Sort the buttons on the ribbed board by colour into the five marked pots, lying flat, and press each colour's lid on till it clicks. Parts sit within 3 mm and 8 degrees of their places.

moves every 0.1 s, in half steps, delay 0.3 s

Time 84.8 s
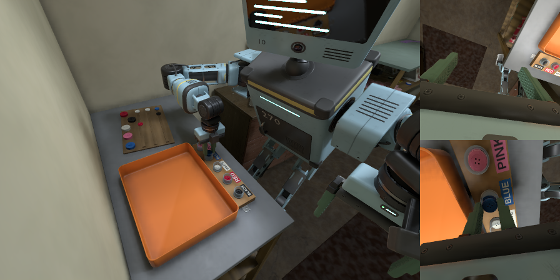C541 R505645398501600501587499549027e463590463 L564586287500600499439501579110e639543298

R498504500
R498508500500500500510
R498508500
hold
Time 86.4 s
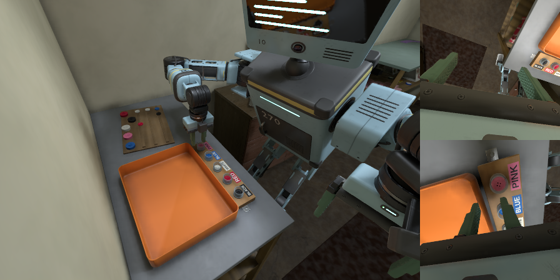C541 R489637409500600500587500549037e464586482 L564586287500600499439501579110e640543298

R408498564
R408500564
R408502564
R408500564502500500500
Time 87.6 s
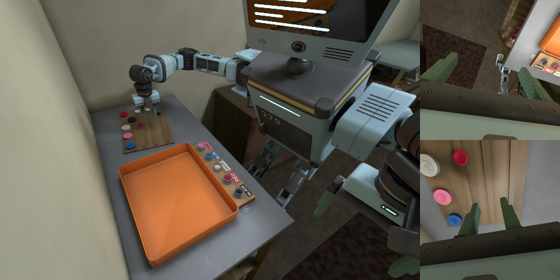C541 R426638451500600500587500549037e475586511 L564586287500600499439501579110e640543298

R463542524
R481536512
R491524504
R498512500
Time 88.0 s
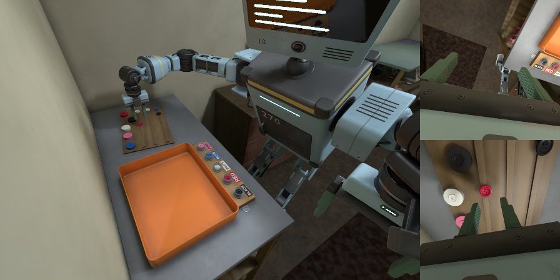C541 R416646458501600501587499549037e474588509 L564586287500600499439501579110e640543298

hold
hold
hold
R500514500
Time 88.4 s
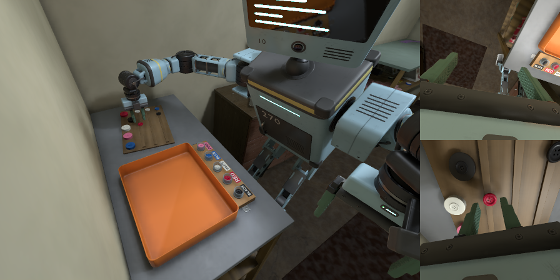C541 R415649459500600501587500549037e474589508 L564586287500600499439501579110e640543298

R500526500
R500528500
R500524500
R500514500
hold
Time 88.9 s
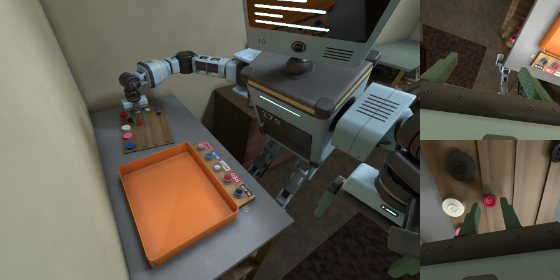C541 R415652459500600501587500549037e473590508 L564586287500600499439501579110e640543298

hold
R500500500500500500485
hold
hold
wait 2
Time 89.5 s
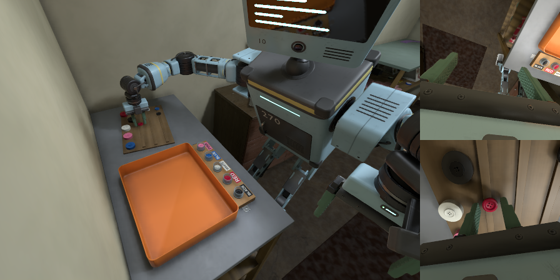C541 R414655459500600501587500549037e473590508 L564586287500600499439501579110e640543298

hold
hold
R500500500500500500495
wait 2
R502488499
R505472495
R518448486
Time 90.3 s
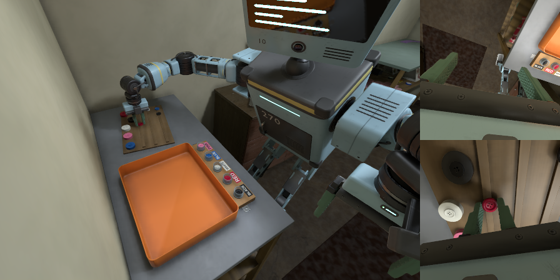C541 R414655459500600501587500549027e473590508 L564586287500600499439501579110e640543298

R533434473
R554438456
R568452441
R579466431e497488495
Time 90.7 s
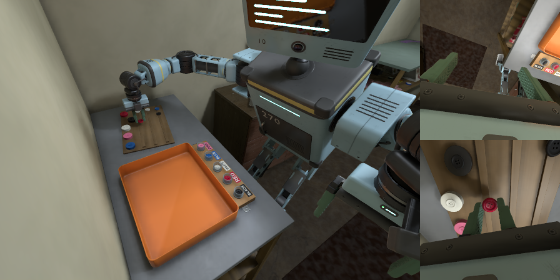C541 R420643454500600501587500549027e474588509 L564586287500600499439501579110e640543298

R584478428e494490490
R586488428e490492483
R583496430
R584498426498500500500
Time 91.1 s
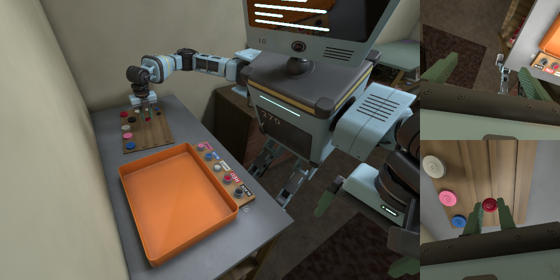C541 R435637442500600501587500549027e474585509 L564586287500600499439501579110e640543298

R584500426
R584500428
R586500428e477498443
R584500428e477496435
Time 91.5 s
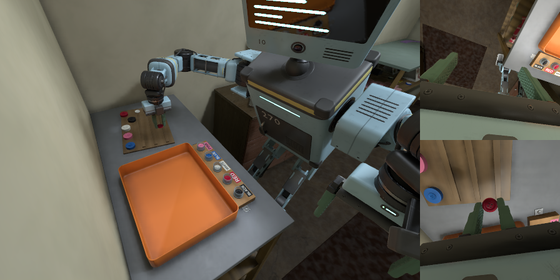C541 R456636424500600500587500549027e470585502 L564586287500600499439501579110e639543298

R584500428e478492429
R586500427
R586500427
R584502428
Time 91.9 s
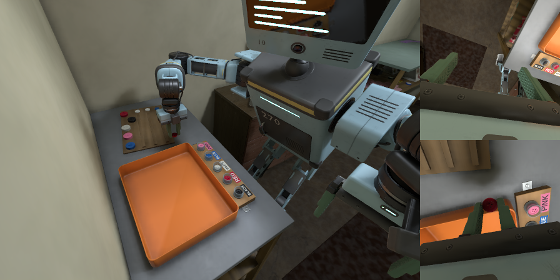C541 R472636411500600501587500549027e465585488 L564586287500600499439501579110e639543298

R584500428
R586500428e501496397
R586502428e507494397
R586506427e513498396
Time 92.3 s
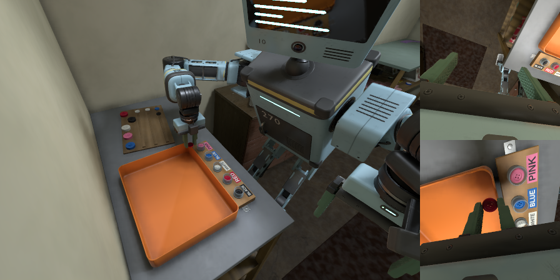C541 R493636394500600501587500549027e463585467 L564586287501600499439501579110e639543298

R584508428498500500500
R579512431
R573518438
R560524451
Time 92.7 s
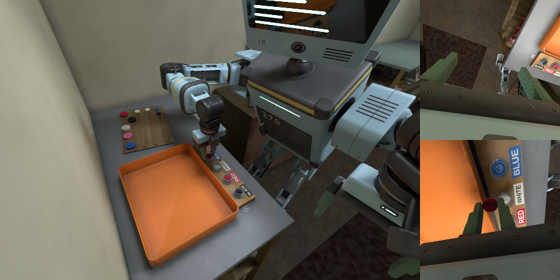C541 R509637380500600501587499549027e466584444 L564586287501600499439501579110e639543298

R542528465
R524526479
R511520490
R502512499
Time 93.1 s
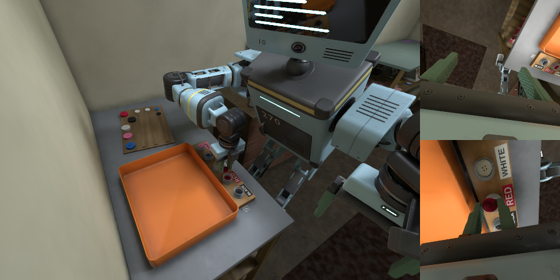C541 R522642369500600501587499549027e472587429 L564586287500600499439501579110e639543298

hold
hold
hold
R499506498
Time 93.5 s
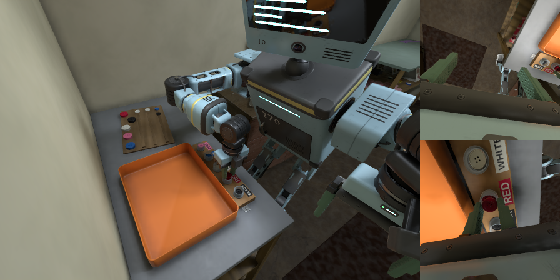C541 R523645368500600500587500549027e473589427 L564586287500600499439501579110e639543298

R499510498500500500510
hold
R500502500
hold
hold
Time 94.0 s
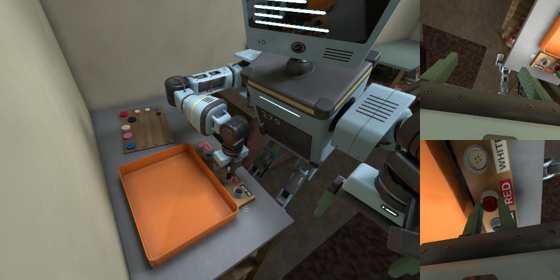C541 R523646368500600500587499549037e473590427 L564586287500600499439501579110e639543298

hold
R497488503
R491474510
R475464533
R457462557e469472567
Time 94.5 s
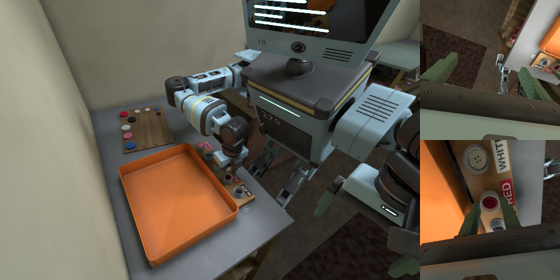C541 R523646368500600500587499549037e473589427 L564586287500600499439501579110e639543298

R442468574
R436478585
R432488590
R430492590
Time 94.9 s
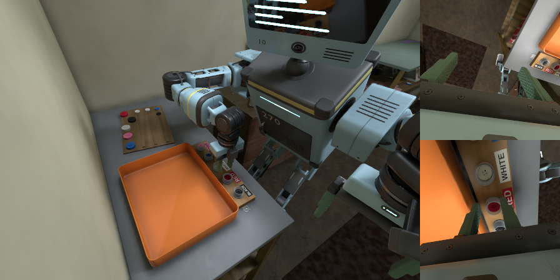C541 R515638379500600500587500549037e467585440 L564586287500600499439501579110e640543298

R430498590
R432500590e500496624
R432500590
R432500590
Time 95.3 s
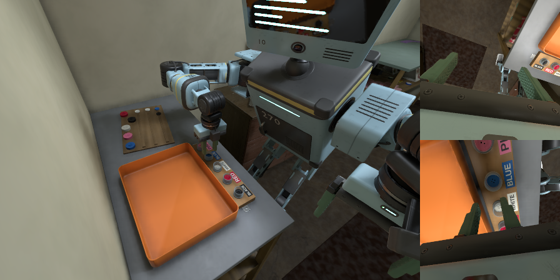C541 R500636398501600500587500549037e463585466 L564586287500600499439501579110e640543298

R432500590502500500500
R430500592
R430500590
R432500590
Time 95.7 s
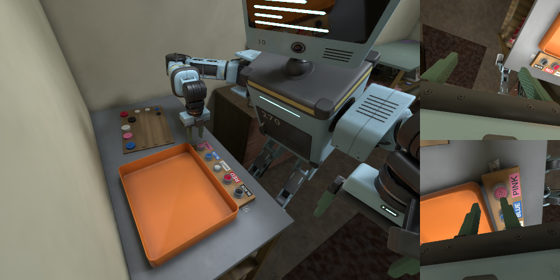C541 R487636415501600500587500549037e467585493 L564586287500600499439501579110e640544298

R432500590
R430500590
R430500590
R432500590
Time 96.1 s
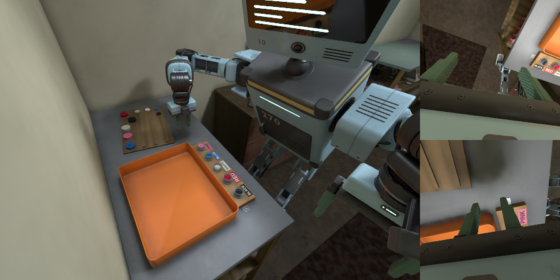C541 R472636434501600500587500549037e477586514 L564586287500600499439501579110e640544298

R432502590
R432504590502500500500
R433508588
R433514587
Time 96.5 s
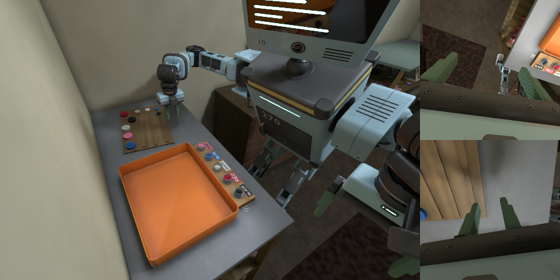C541 R457636454500600500587500549037e488586527 L564586287500600499439501579110e640544298

R436522583
R442530574
R457538555
R472542538
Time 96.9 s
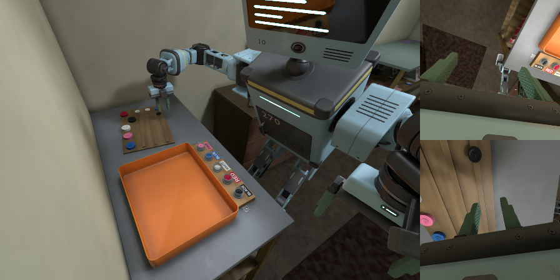C541 R442639473500600500587500549037e493585532 L564586287500600499439501579110e640543298

R485534519
R494524507500500500500
hold
R500504500
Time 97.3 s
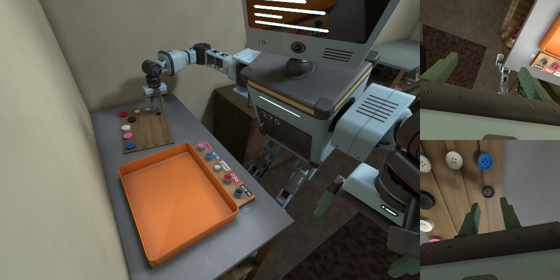C541 R433647484500600500587500549037e494585532 L564586287500600499439501579110e639543298

hold
hold
R500514498
R500526498
R500530500
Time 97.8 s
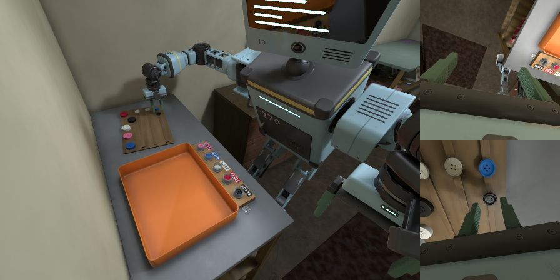C541 R433649484500600500587500549037e494585532 L564586287500600499439501579110e639543298

R500524500
hold
R500504500
R500500500
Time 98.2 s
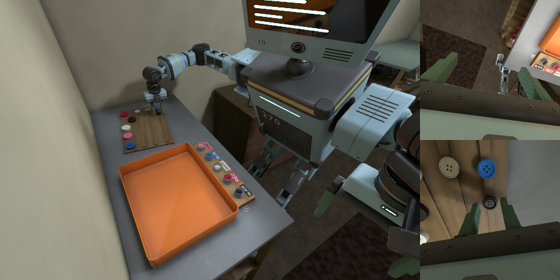C541 R433655484500600500587500549037e493586532 L564586287500600499439501579110e639543298

R500500500500500500485
hold
hold
hold
hold
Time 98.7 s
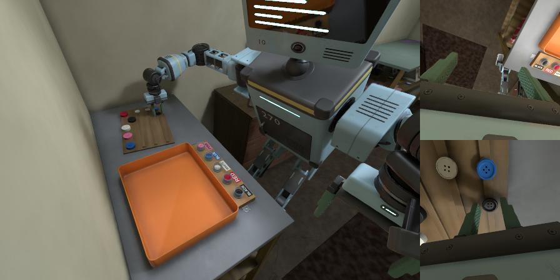C541 R433655484500600500587500549027e493586532 L564586287500600499439501579110e639543298

hold
R500486498
R503470495
R515450483
R527436467
R543440445
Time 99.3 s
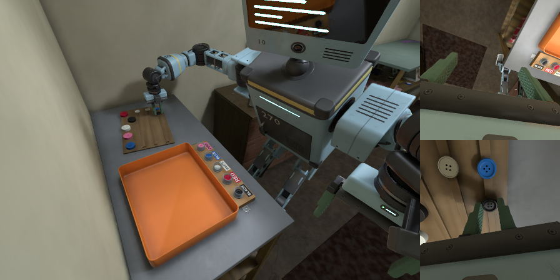C541 R434651483500600500587500549027e493586532 L564586287500600499439501579110e639543298

R553450427
R562466416
R565478413
R565488411
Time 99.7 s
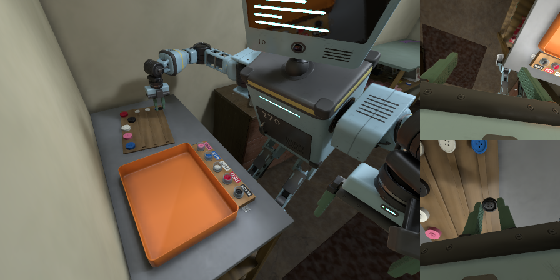C541 R442640473500600500587500549027e493585531 L564586287500600499439501579110e639543298

R565494411
R565498411
R565500411e453508447
R565502411e451504439
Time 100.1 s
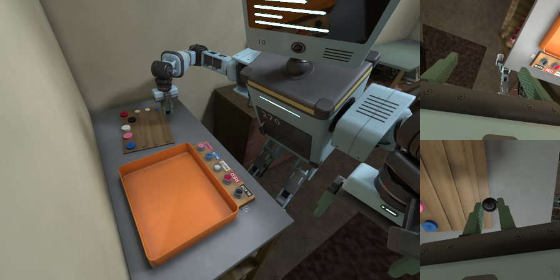C541 R456636454500600501587499549027e486586525 L564586287501600499439501579110e639543298

R566500409e449504430
R566500409
R565500411498500501500
R565500411
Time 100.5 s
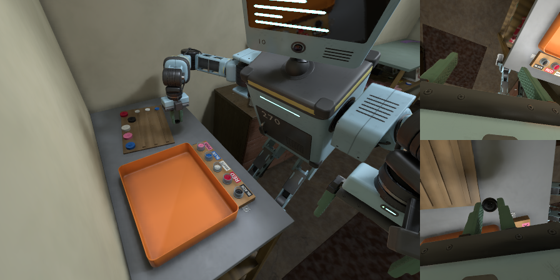C541 R473636432501600501587499549027e475588511 L564586287501600499439501579110e639543298

R566500409
R566500409e469502383
R566502409e478500381
R565500411e489502380
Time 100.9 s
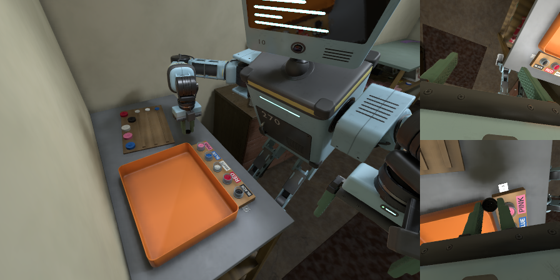C541 R487636413500600500587500549027e466590490 L564586287501600499439501579110e639543298

R567500412e497502380
R565500411
R565500411
R565500411
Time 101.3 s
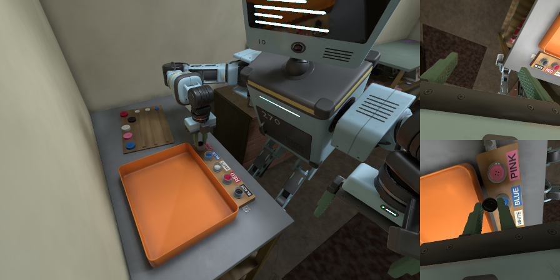C541 R502636394500600501587500549027e463590463 L564586287501600499439501579110e639543298

R568502410
R567504412
R565508411
R562514416
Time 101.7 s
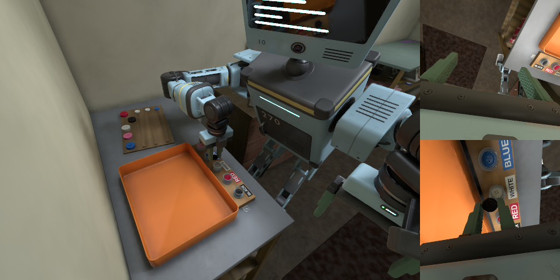C541 R514636377500600501587500549027e468591438 L564586287501600499439501579110e639543298

R558520424
R544526439
R531528456
R518526478
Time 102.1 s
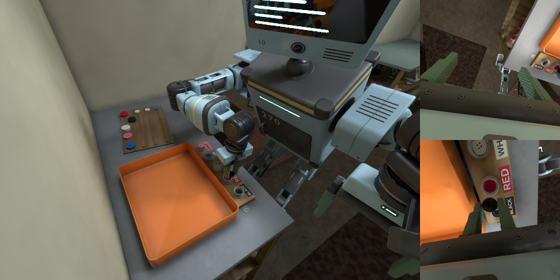C541 R529640357500600501587500549027e479592418 L564586287501600499439501579110e639543298

R507520489
R501512496
R500504500
hold
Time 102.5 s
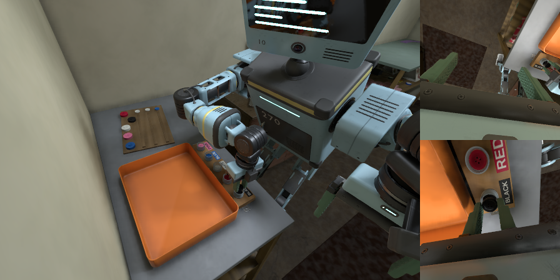C541 R533645353500600500587500549027e484595413 L564586287501600499439501579110e639544298

hold
R500504500
R498508501500500498510
hold
R500502500500500500500
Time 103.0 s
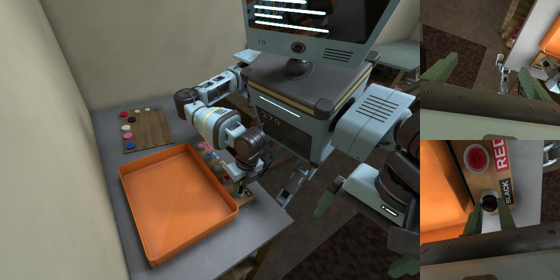C541 R533645353500600500587500549027e484595413 L564586287500600499439501579110e639544298

hold
hold
hold
R497488503e495486503
